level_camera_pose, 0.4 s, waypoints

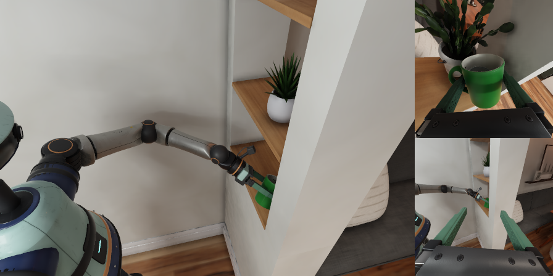R 47 458 32, 20 16 97, 97 11 -22, 80. L 202 693 516, 81 48 -35, -14 -42 -90, 78. Camera 800, -2 65 76, 100 4 0
R512614258520516597597511478080 L550673379581548465486458410078

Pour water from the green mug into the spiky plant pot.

L551673380579550465488456411055
